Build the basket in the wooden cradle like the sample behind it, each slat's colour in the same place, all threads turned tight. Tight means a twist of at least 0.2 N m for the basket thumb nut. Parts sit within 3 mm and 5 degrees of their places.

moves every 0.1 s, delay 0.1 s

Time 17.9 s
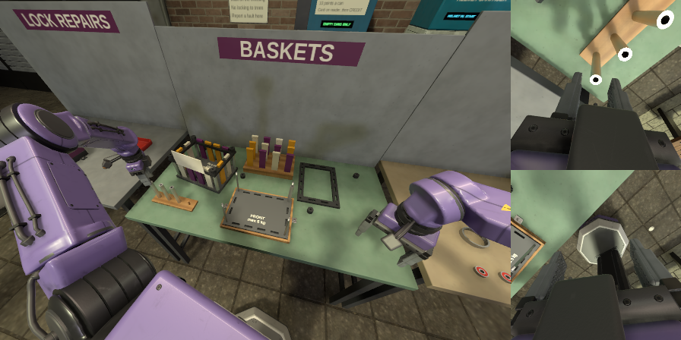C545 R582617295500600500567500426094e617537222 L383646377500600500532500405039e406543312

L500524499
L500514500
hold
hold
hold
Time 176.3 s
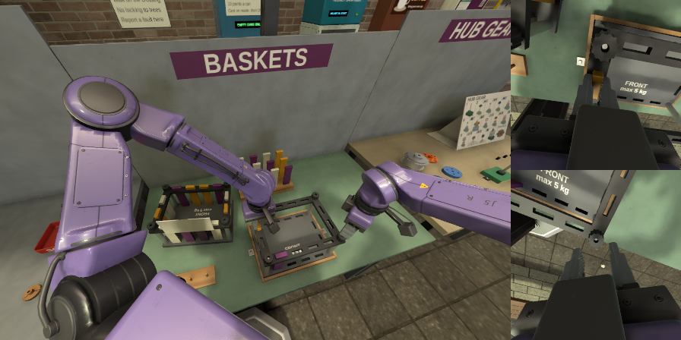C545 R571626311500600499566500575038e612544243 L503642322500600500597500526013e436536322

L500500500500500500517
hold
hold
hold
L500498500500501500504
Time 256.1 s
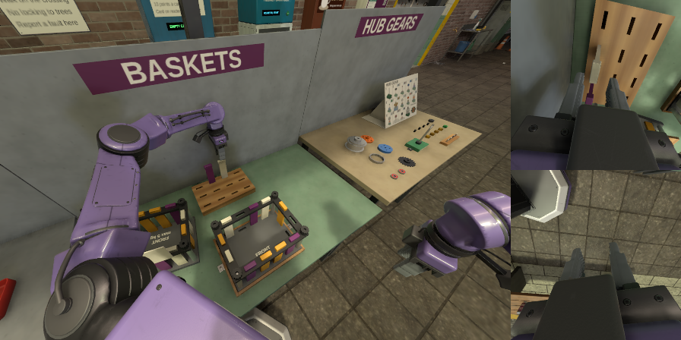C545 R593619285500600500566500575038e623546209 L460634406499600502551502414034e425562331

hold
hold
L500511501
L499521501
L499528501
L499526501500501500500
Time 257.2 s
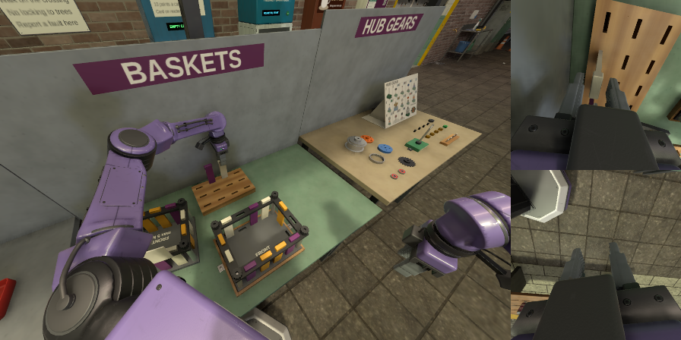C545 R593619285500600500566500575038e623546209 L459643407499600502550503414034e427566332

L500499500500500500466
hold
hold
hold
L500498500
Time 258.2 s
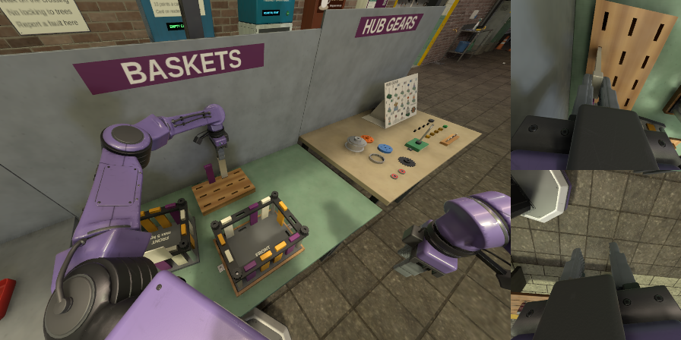C545 R593619285500600500566500575038e623546209 L460631407499600503550503414013e425561330

L514440485500511500500
L522448476500517500500
L528458470500521500500
L533468465500523500500
L536476462500524500500
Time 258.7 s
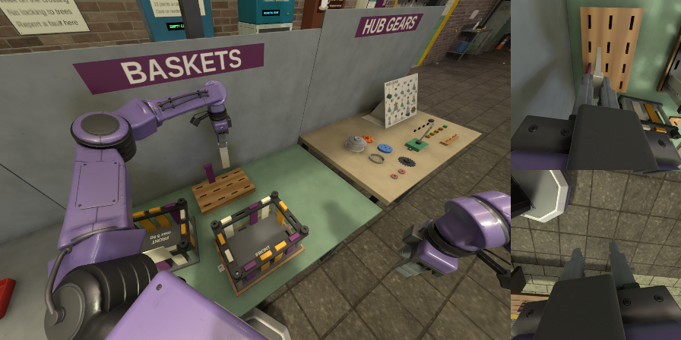C545 R593619285500600500566500575038e623546209 L468610398499600504530504405013e421553326

L538482461500524500500
L539486460500524500500e498492496
L540488459499524500500e501493497
L540489458499524500500e503494499
L540490458500524500500e505493499
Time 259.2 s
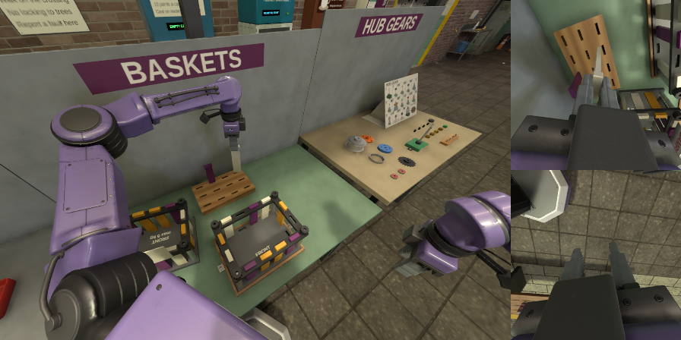C545 R593619285500600500566500575038e623546209 L484604381500600504496504400013e420549324

L540490458500524500500e508492500
L540490459500524500500e510492500
L539489459500523500500e513491501
L540489459500523500500e515491501
L540490459500523500500
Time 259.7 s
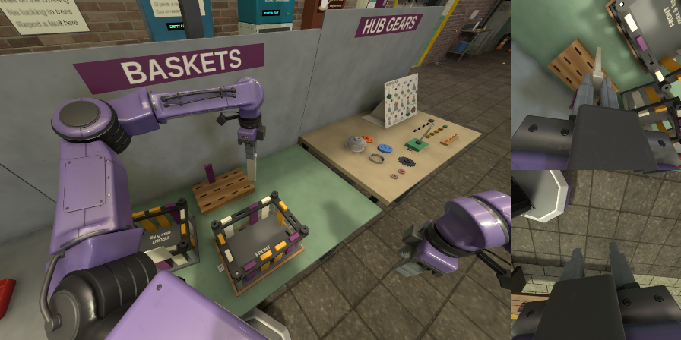C545 R593619285500600500566500575038e623546209 L499600366501600505466505406013e423546324

L540490459500524500500
L540490459500524499500
L539490458500524499500
L539491458500524499500e524494502
L539494458500524499500e527496503
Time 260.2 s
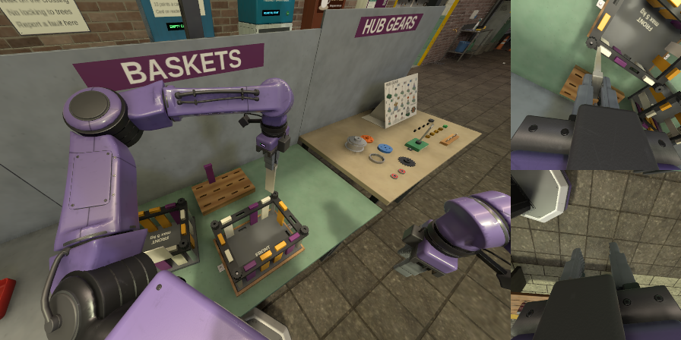C545 R593619285500600500566500575038e623546209 L517596347503600504434505425013e434541324

L540498458500523500500e529498504
L540505459500521499500
L538514461500518499500
L529523470500513499500
L518528480500508500500
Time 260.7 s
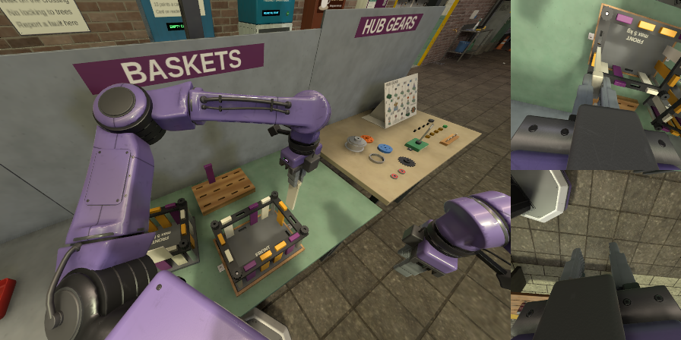C545 R593619285500600500566500575038e623546209 L533599331505600503415506447013e446541326

L508522491
hold
hold
hold
hold
L500504500499499501500
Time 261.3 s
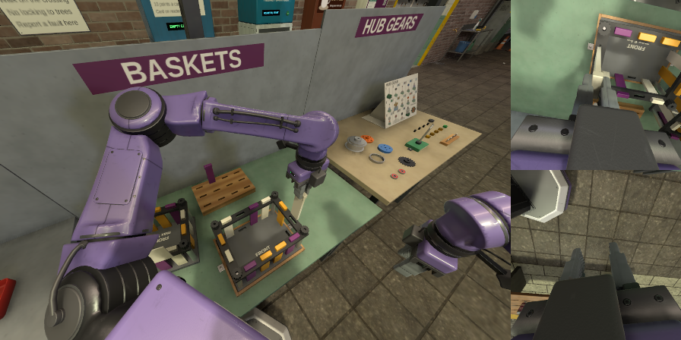C545 R593619285500600500566500575038e623546209 L535604329505600503414506450013e449542327

L499509500499499502500
L499512500
L499512500
L500512500e501508504
L500511500
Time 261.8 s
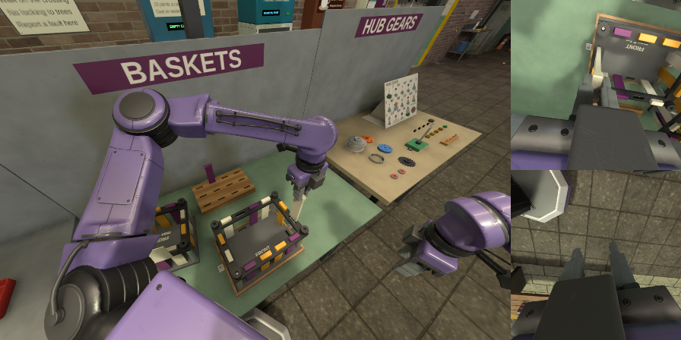C545 R593619285500600500566500575038e623546209 L535608329503600502414504449013e449543327

hold
hold
L500501500
L500500500500500500500
hold
hold
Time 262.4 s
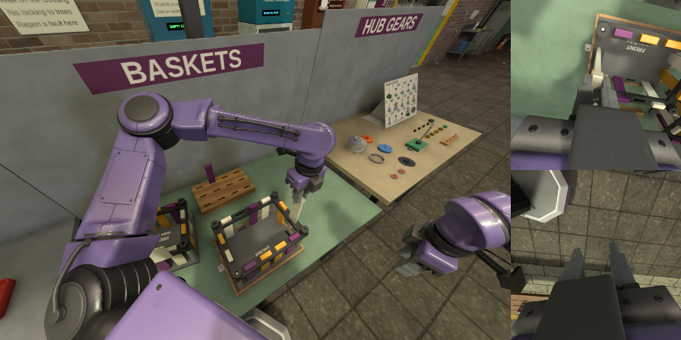C545 R593619285500600500566500575038e623546209 L535610329503600502414503449013e450545328

L500510500
L500522500
L500538500
L500548500e505522509
L500554500e506526510
L500553500e506528510
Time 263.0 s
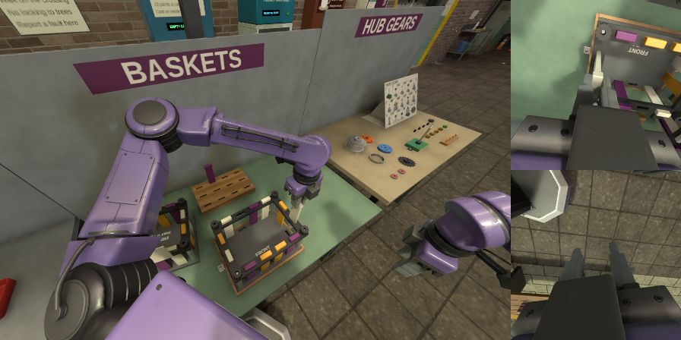C545 R593619285500600500566500575038e623546209 L535623329503600502414503449013e451551331

L499546499
L499536499
L499527499
L500521500
L500513500
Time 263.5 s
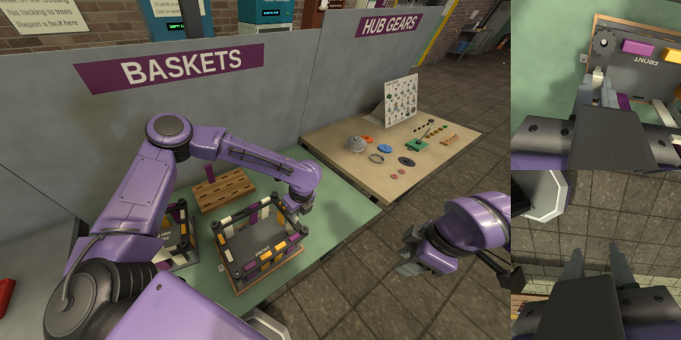C545 R593619285500600500566500575038e623546209 L534640329503600502414503449013e453559333

hold
hold
hold
L500501500500500500517
hold
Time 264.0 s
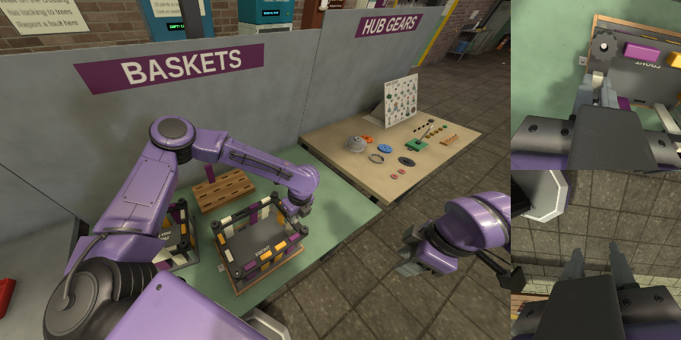C545 R593619285500600500566500575038e623546209 L535642329503600502414503449013e454559333

hold
hold
L497493502500499500504
L493481505500497500500
L484472512500492500500
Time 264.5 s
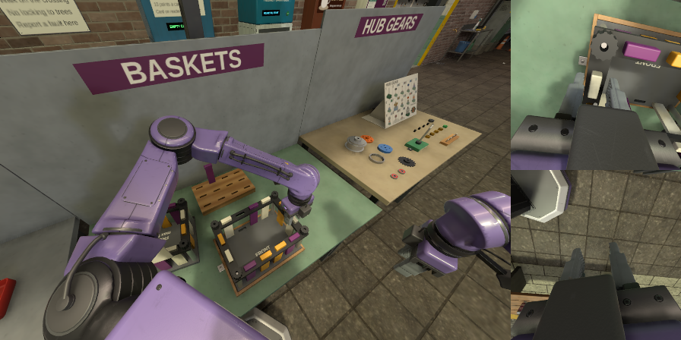C545 R593619285500600500566500575038e623546209 L534640329503600502414503448034e453558333

L472470521500486500500e468486496
L462475529500481500500e460490496
L457483533500478500500e457494495
L455491534499477500500e459497494
L455497534499476501500e461500493
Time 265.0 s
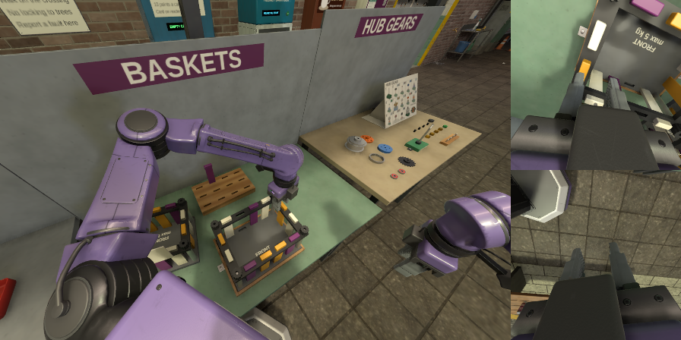C545 R593619285500600500566500575038e623546209 L522631339503600503428504431034e441554332

L455499534500476501500e464503493
L455501534500475501500
L455501534500475500500
L455502534500476500500
L455502534500476500500
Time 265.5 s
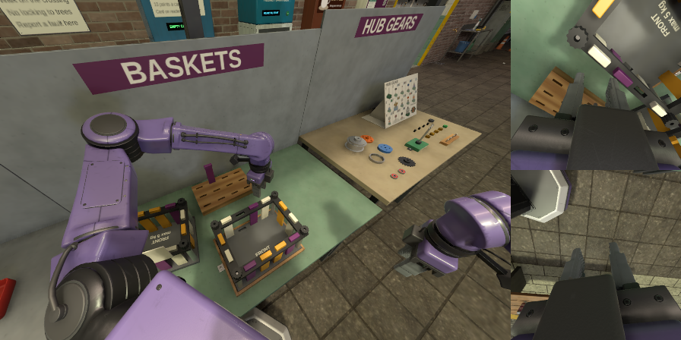C545 R593619285500600500566500575038e623546209 L503631353502600502456503410034e425555329

L455502534500476501500e474507491
L455502534500476501500e476508491
L455502534500476501500e478508491
L455502534500476500500e480508491
L455502534501475500500e483507492
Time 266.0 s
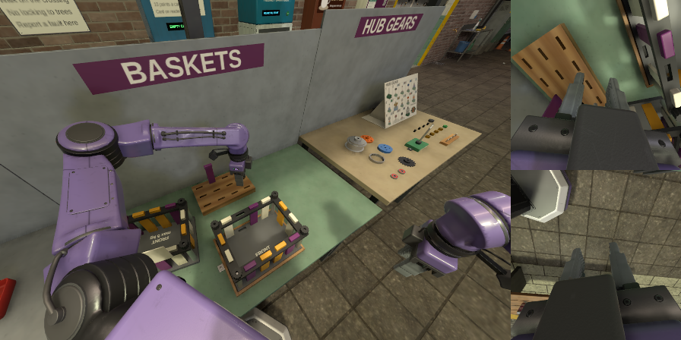C545 R593619285500600500566500575038e623546209 L483632369501600502493503400034e413558324

L455502534501475500500e485507493
L455502534500476501500e489506495
L455502534500476501500
L455502534500476501500
L454502535500476500500
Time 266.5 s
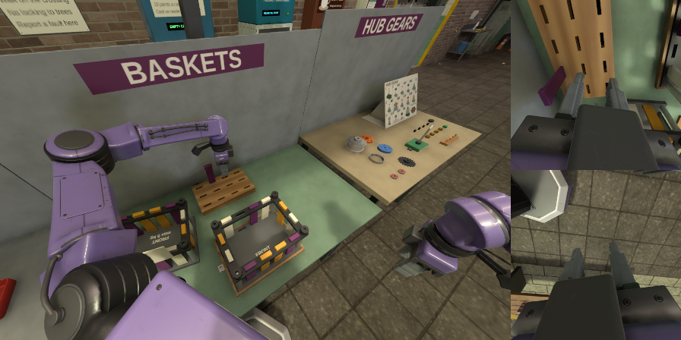C545 R593619285500600500566500575038e623546209 L464633383499600503528503404034e408561322

L453502536500477500500
L454502535501481500500
L459502531501487501500
L470501523501493501500
L482501513
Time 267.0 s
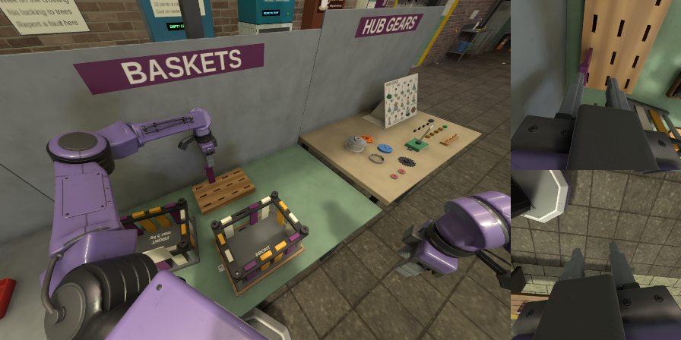C545 R593619285500600500566500575038e624546209 L447634396499600502550503414034e408562322

L493500505500499500500
hold
hold
hold
L500510501e500506501
L500520501500501500500e501510503
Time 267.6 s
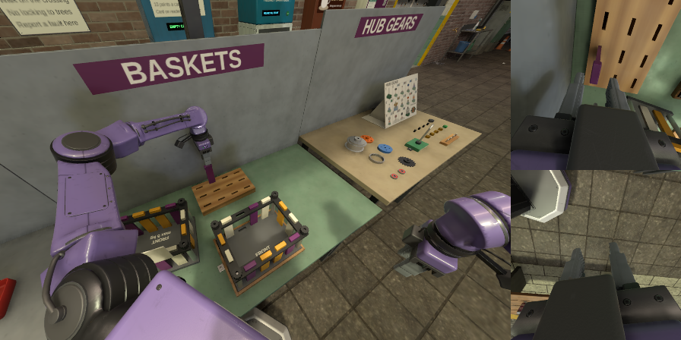C545 R593619285500600500566500575038e623546209 L445634398499600502551503414034e409562323

L499527501
L500526501
L499518501
L500509500
hold
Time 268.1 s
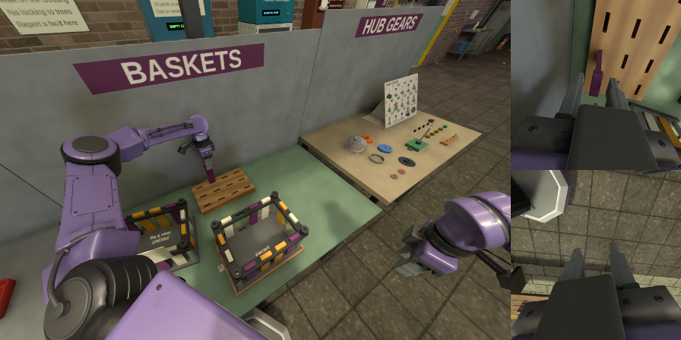C545 R593619285500600500566500575038e623546209 L444643398499600502551503414034e410566324

hold
hold
L500500500500500500466
hold
hold
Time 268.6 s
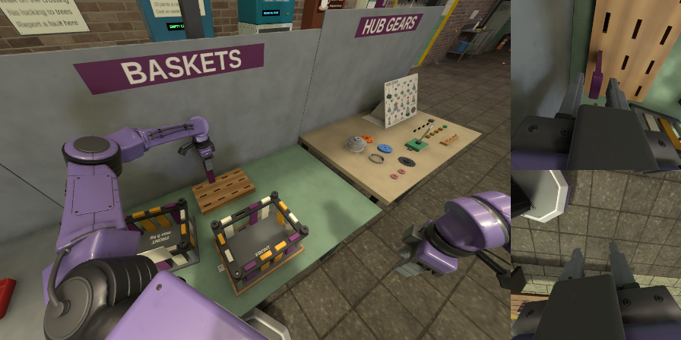C545 R593619285500600500566500575038e623546209 L445643398499600502551503414014e410566324

hold
L500493500
L500480500
L500465500
L500453500
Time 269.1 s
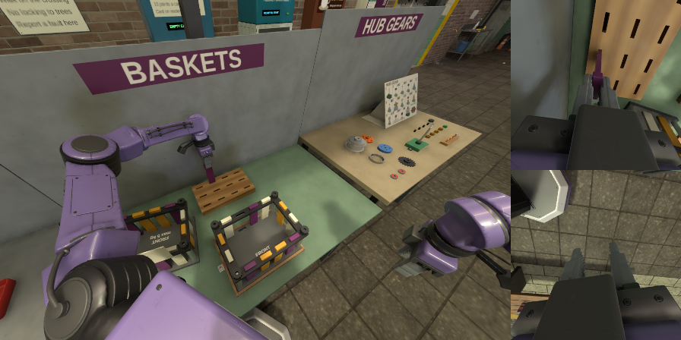C545 R593619285500600500566500575038e623546209 L445638398499600502550502414013e409564323

L504449493
L512451481
L521458467e484490485
L529465456500500501500e482494484
L533472449e482497484
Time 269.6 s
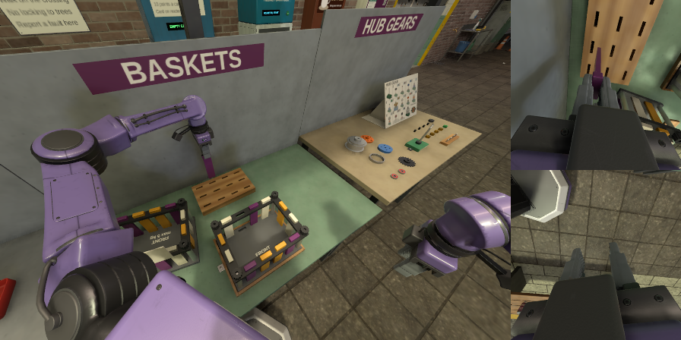C545 R593619285500600499566500575038e623546209 L450619390499600503551503414013e404559318

L536476446501500501500e486494486
L537479445e489493488
L537481444
L537482444
L537483443
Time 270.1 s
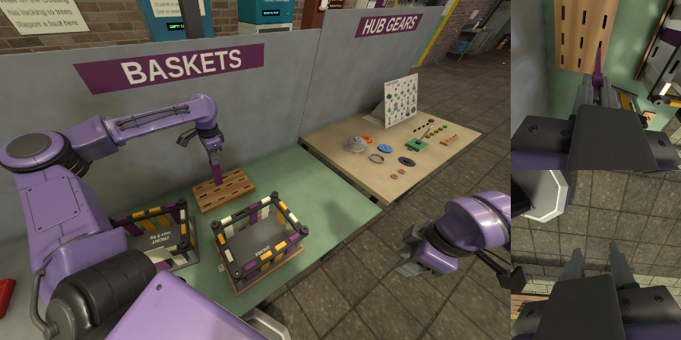C545 R593619285500600500566500575038e623546209 L465610368498600505551505414013e400556314

L537483443500500500500
L537483443
L537485443e510481499
L536487444e514478500
L532493450e515480501
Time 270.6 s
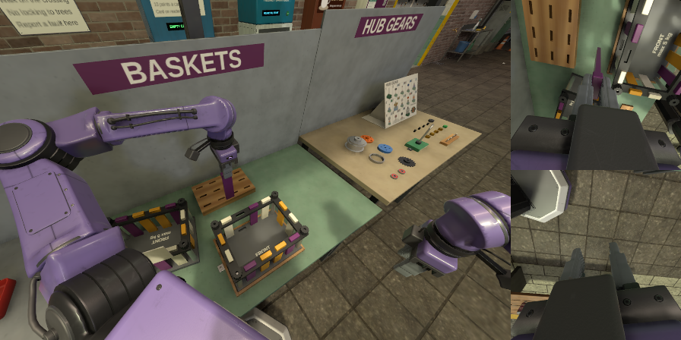C545 R593619285500600500566500575038e623546209 L478604347497600506551506414013e401550312

L525500461500500500500e514484502
L516505474e510491502
L508505487e506496502
L503503495e503499501
Le501500501
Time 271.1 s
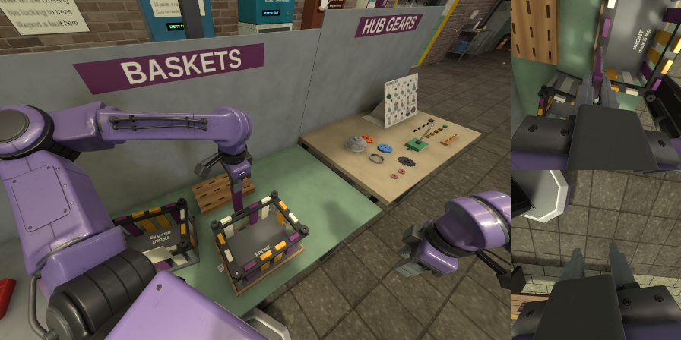C545 R593619285500600500566500575038e623546209 L486604334497600506551506414013e406544313

hold
hold
L501504500499500499500
L502509500498500498500
L502512500
L501512500498500499500
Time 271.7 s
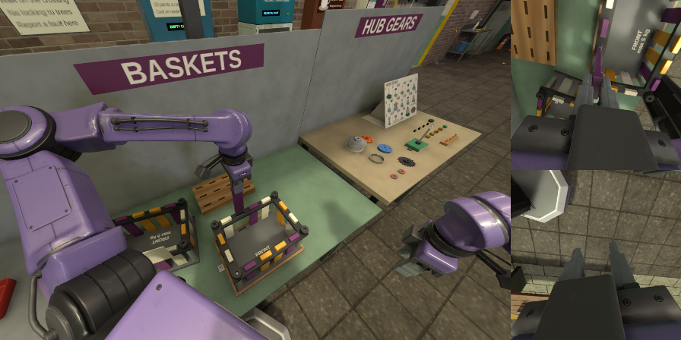C545 R593619285500600500566500575038e623546209 L487606334499600504551504414013e406545314

L500511500
L500510500
L500507500
hold
hold
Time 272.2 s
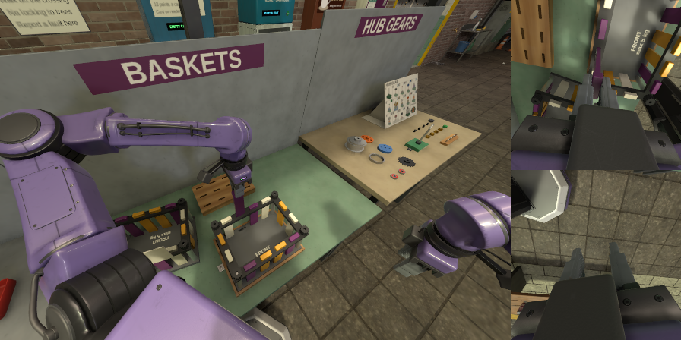C545 R593619285500600500566500575038e623546209 L487610334499600503551503414013e406547314

hold
L500510500
L500522500
L500538500e502515509
L500549500e503518511
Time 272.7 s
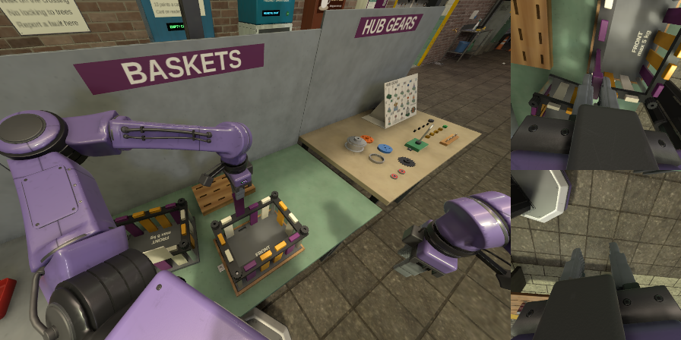C545 R593619285500600500566500575038e623546209 L487615334499600503551503414013e406547315

L500554500e504518512
L500553500e506517512
L500545499e505513510
L500536499e506513509
L500527499
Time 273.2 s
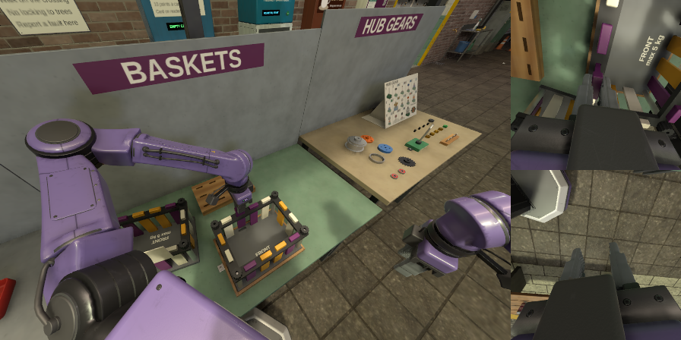C545 R593619285500600500566500575038e623546209 L487636334499600503551503414013e409555320

L500521500
L499513500
hold
L500502500
hold
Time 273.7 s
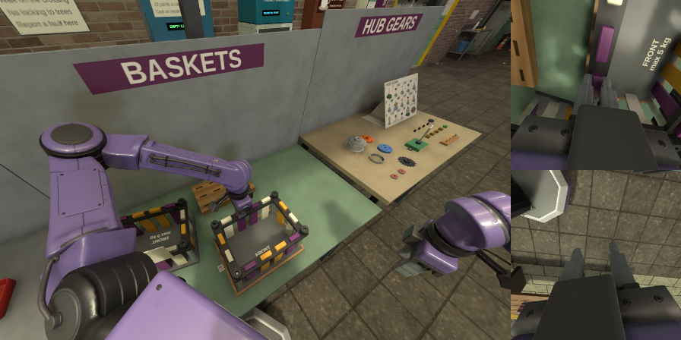C545 R593619285500600500566500575038e623546209 L487642334499600503551503414013e410557322

hold
hold
L500501500500500500517
hold
hold
hold
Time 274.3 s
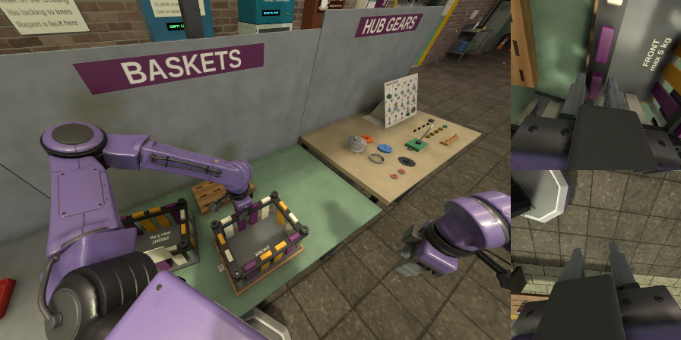C545 R593619285500600500566500575038e623546209 L487642334499600503551503414030e410557322

L496493501500500500540
L490483502500500500540
L478473503500500500521
L463469505
L451469506
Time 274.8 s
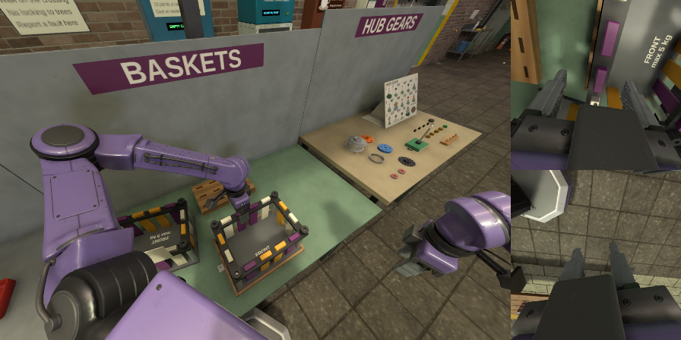C545 R593619285500600500566500575038e623546209 L483636335499600503551503414080e402558316

L443473506
L439476506
L438479507
L438481508e477571456
L438481508
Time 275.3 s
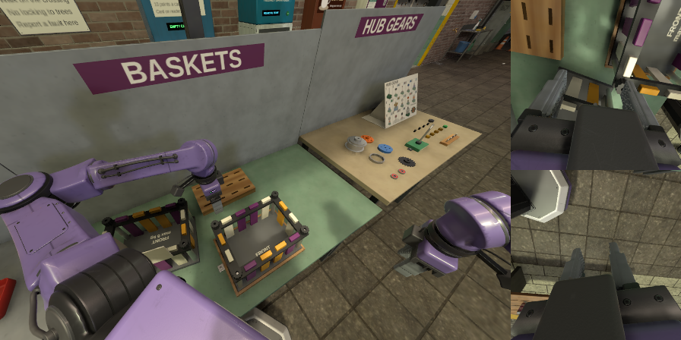C545 R593619285500600500566500575038e624546209 L460625338500600503551502414080e384584298

L442483507
L449485506
L463490505
L479494503
hold
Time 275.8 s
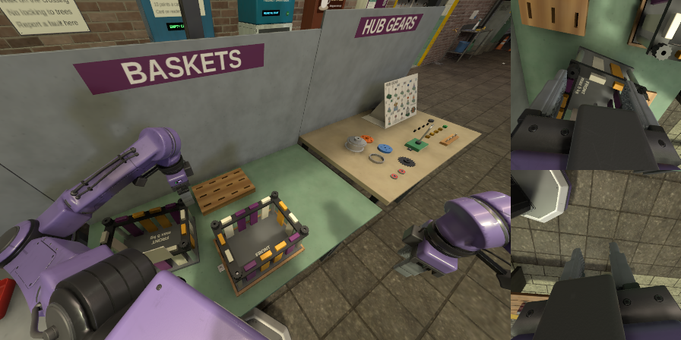C545 R593619285500600500566500575038e624546209 L439619341500600503551503414080e381596287

hold
hold
hold
hold
hold
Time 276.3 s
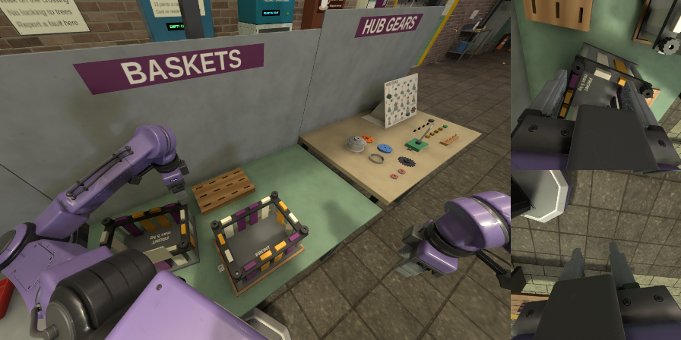C545 R593619285500600500566500575038e623546209 L438619341499600503551503414080e381595287

hold
hold
hold
hold
hold
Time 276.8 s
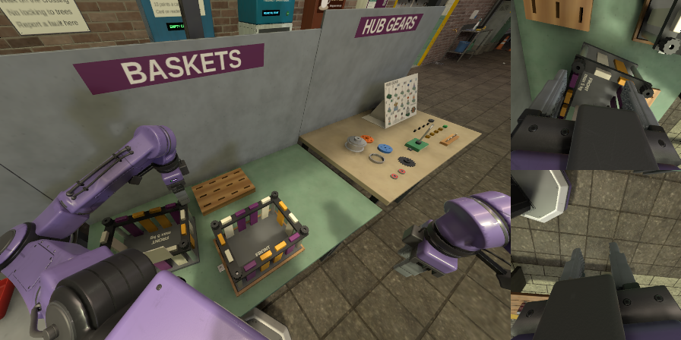C545 R593619285500600500566500575038e623546209 L438619341499600503551503414080e381595287

done
